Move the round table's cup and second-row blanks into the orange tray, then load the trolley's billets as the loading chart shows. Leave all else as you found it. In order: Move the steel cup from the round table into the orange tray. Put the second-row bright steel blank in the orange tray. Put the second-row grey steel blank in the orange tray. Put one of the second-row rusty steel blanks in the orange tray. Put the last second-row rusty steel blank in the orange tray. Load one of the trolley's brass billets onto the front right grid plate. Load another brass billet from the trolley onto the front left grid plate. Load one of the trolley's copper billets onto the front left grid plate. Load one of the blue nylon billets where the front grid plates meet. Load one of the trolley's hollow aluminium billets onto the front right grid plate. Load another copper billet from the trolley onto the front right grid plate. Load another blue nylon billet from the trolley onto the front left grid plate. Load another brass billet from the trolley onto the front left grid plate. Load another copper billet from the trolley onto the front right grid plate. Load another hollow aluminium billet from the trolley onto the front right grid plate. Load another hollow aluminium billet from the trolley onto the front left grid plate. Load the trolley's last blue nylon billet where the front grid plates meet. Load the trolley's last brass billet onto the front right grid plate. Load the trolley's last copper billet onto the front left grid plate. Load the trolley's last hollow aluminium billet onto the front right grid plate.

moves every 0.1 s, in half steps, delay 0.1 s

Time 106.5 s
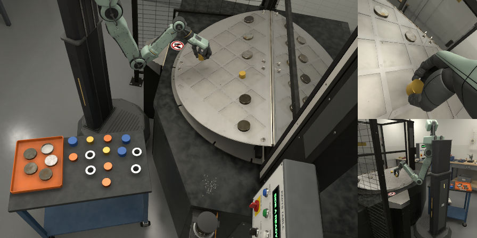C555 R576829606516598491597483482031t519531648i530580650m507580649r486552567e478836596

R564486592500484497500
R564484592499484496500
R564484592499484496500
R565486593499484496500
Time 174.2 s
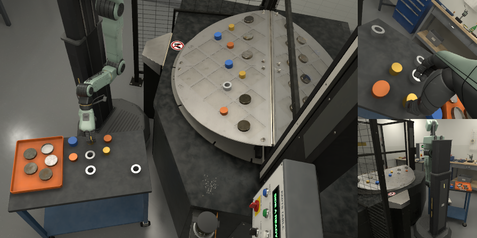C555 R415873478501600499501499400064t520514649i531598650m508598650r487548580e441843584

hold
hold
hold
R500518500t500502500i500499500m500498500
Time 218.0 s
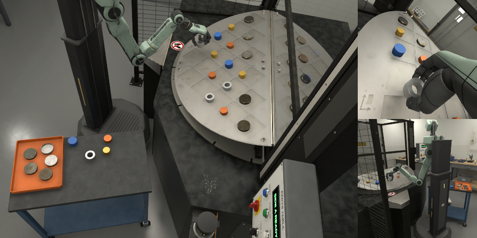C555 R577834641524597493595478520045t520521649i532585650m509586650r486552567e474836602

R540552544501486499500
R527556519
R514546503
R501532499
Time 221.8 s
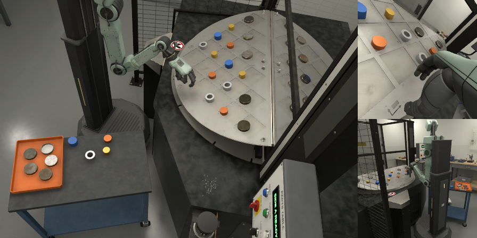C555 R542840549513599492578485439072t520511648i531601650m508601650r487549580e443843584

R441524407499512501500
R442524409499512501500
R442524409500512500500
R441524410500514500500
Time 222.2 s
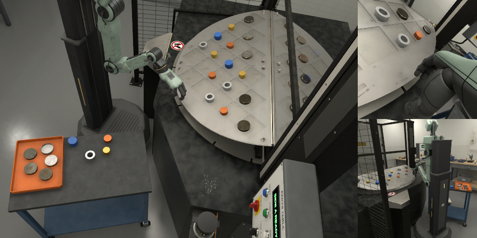C555 R529845528512599491572486433072t520511648i531601650m508601650r487549580e438843587

R441524407499514501500
R439524406500512503500
R436524403500512503500
R435524401499514501500
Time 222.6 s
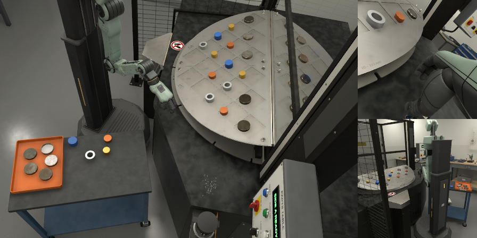C555 R515850508510599492566487426072t520511648i531601650m508601650r487549580e440843587

R427526404499516501500
R417526408501516501500
R406524421501516501500
R395522435500518503500
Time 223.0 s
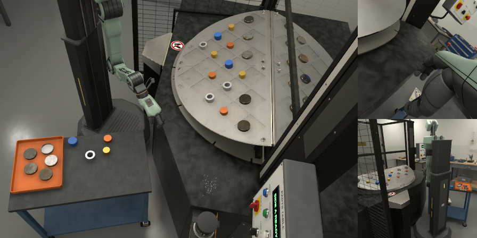C555 R499856488510599492558488419072t520511648i531601650m508601650r487549580e442843583

R386518452500518503500
R382514464500518503500
R377514474501520504500
R376514478503520503500
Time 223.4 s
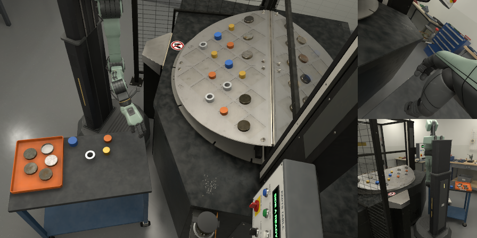C555 R473859478508599492547489412072t520511648i531601650m508601650r487549580e442843584

R376514481503518503500
R376514481501518504500
R376514481501518504500
R374514482504520504500
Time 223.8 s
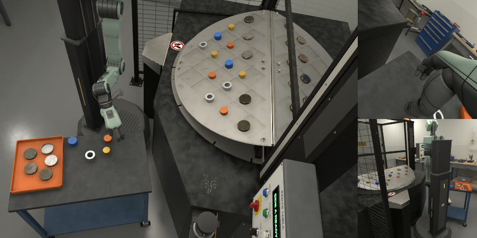C555 R446862474506600493534491406072t520511648i531601650m508601650r487549580e441843581

R374516488504524504500
R376518492504526504500
R377524499504532504500
R377526505506536506500
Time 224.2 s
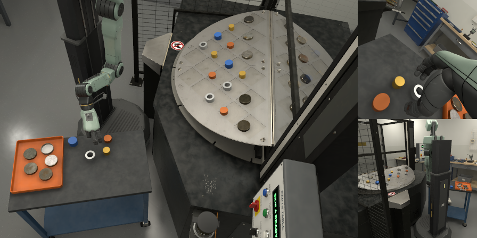C555 R415867472504600495513495401072t520511648i531601650m508601650r487549580e438843576

R382528511507540504500
R392528515507540504500
R416522514506532506500
R442516512503524506500
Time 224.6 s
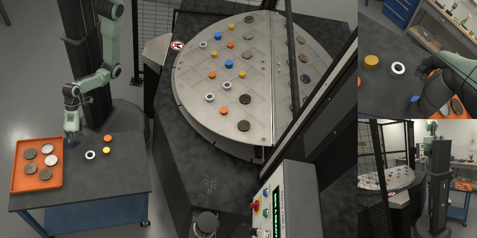C555 R394872475502600499489499401072t520511648i531601650m508601650r487549580e435842574

R470508507
hold
hold
hold
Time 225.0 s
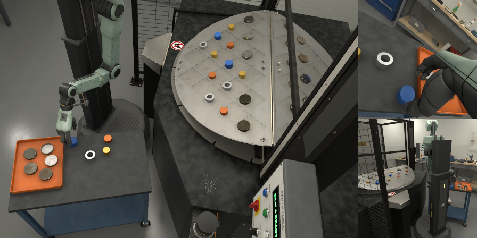C555 R388873476500600500481500402072t520511648i531601650m508601650r487549580e435842575

R499520499t500503500i500498500m500498500
R497538497t500506500i500494500m500495500
R497546497
R499546499500502500500t499505500i500495500m500495500
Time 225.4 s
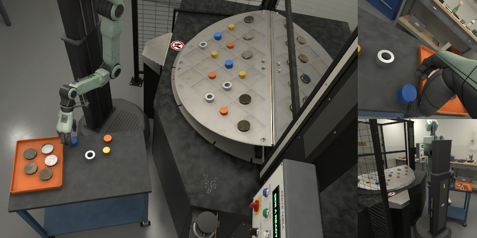C555 R388879475500600500481500402065t520514648i531597650m508598650r487549580e435843575

R497544500t499504500i500495500m500495500
R499538501t500504500i500495500m500495500
R500528500t500504500i500495500m500495500
R501518501t500504500i500495500m500495500
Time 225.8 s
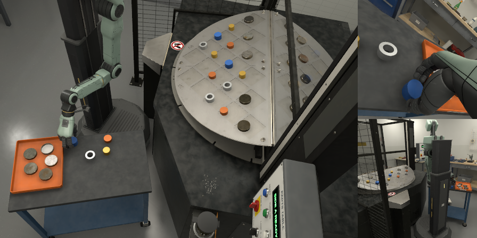C555 R388888475500600500480500402054t519519648i531591650m508592650r487549580e436843577

R500508500t500504500i500495500m500495500
Ri500495500m500495500
R500500500t500499500i500496500m500495500
Rt500506499i499498499m500498499
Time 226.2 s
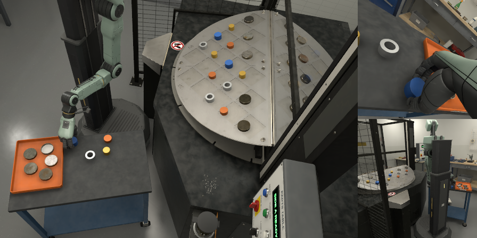C555 R388890475500600500480500402046t520522648i531586650m508587650r487549580e436843577

Rt501521496i499492498m499492497r500500497
Rt503535491i498486497m499487495r500500496
Rt503537489i498483496m499484494
Rt503536489i498481495m500482494r500500497
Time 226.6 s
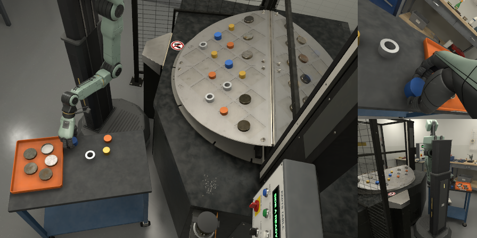C555 R388890475500600500480500402042t520525648i531586650m508586649r487549577e436843577

R500496500t503536489i498480495m500481494r500500497
R500480500r500500497
R501458499r500501497
R507428499500496500500r500501497
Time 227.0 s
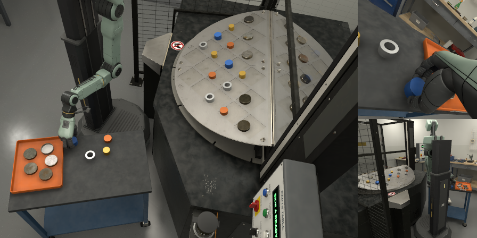C555 R388887475500600500480500402041t519525648i531585650m508586650r487549573e436843576

R520412497499492499500
R551426489497482497500r500501497
R584448483497472497500
R601464483497468497500
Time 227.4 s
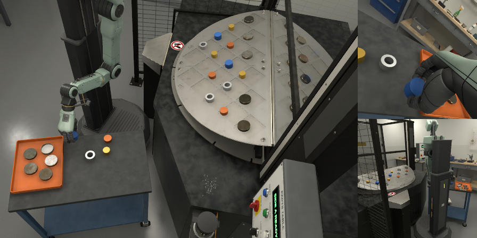C555 R396871474501600498490498400041t519525648i531585650m508586650r487550569e436843575

R605472485496466496500r500501498
R603478489496468496500
R606480492496470496500
R609482497496474496500
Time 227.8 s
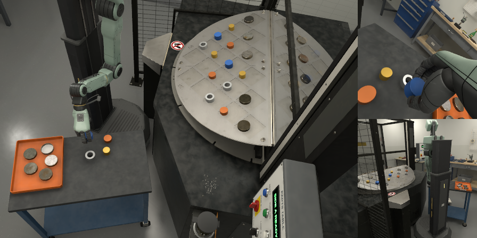C555 R419865471503600496514495401041t519525648i531585650m508586650r487551567e438843576

R609484503496478496500
R609484506497480497500
R609484506497480497500
R609486506496480496500
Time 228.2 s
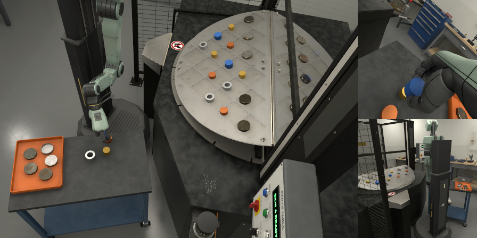C555 R443861471504600494530493405041t519525648i531585650m508586650r487551567e440843578

R607486507496482496500
R607484513497482497500
R606482520499482496500
R604480527499482496500
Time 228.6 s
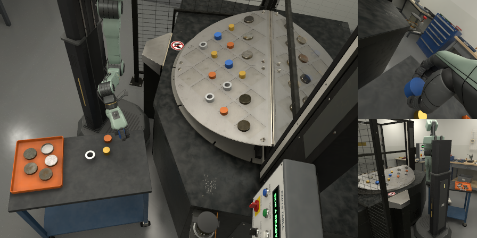C555 R466858473506600493543491410041t519525648i531585650m508586650r487551567e442843579

R601478536497482497500
R597476545497482497500
R593474552499484496500
R588472559499486496500
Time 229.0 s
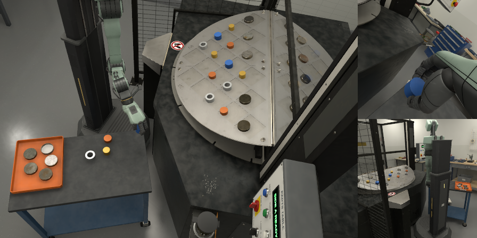C555 R488853482508599492554489417041t519525648i531585650m508586650r487551567e443843581

R584470564497486497500
R581470566497486497500
R581470566500486497500
R582470565500486497500
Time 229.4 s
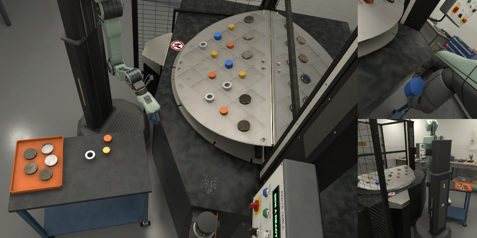C555 R506846496510599491562486423041t519525648i531585650m508586650r487551567e443843582

R582470565500486497500
R582472568500486497500
R582470568500486497500
R578472569499484499500
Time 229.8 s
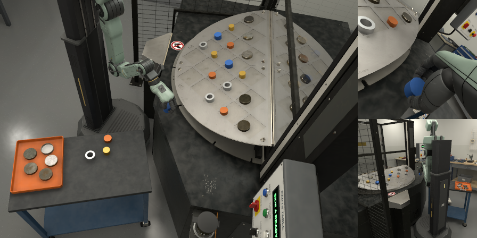C555 R525840511512599491570485430041t519525648i531585650m508586650r487551567e447843580

R572476575499484499500
R568478582499482496500
R561480589499480496500
R554484593500480497500
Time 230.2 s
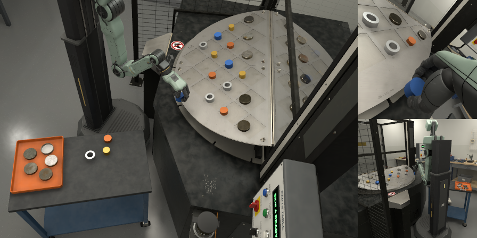C555 R540835528514598490578483439041t519525648i531585650m508586650r487551567e452843579

R547488597499480499500
R539494598497480497500
R534496601499478496500
R532496602500476497500
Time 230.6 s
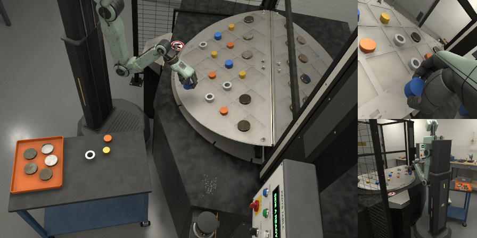C555 R551833552518598490586480454041t519525648i531585650m508586650r487551567e453843582

R532498602499476499500
R535500602499476499500
R535500602497472497500
R537502601497468497500
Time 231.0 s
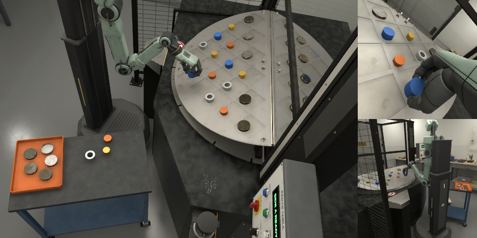C555 R558832572520598491592478469041t519525648i531585650m508586650r487551567e455842585

R538504600497466497500
R541506597497464497500
R542512593497464497500
R539536566497474497500
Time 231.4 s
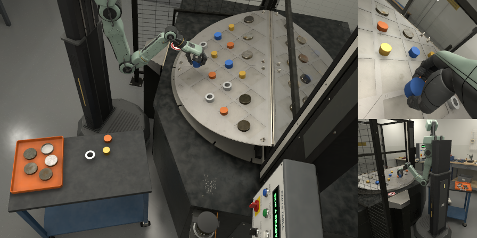C555 R567833594523597493597476494041t519525648i531585650m508586650r487551567e460841587

R532558536500484497500
R520560514
R510546502
R500530497
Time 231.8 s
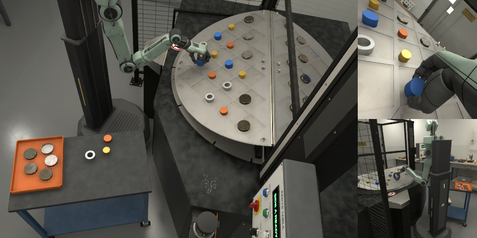C555 R573844602525597495597475504041t519525648i531585650m508586650r487551567e457842587

R493520498
R489512500
R487506501
R490506501500498500500
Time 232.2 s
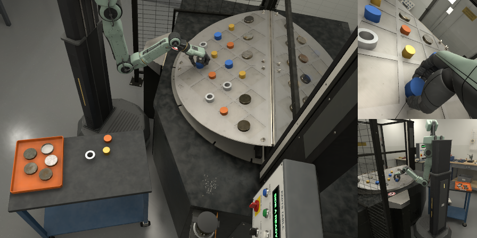C555 R572848602526596495597474504041t519525648i531585650m508586650r487551567e454842587

hold
hold
R497504503500500503500t504527493i498485496m500485495
R500504503t501509499i499495499m500495499
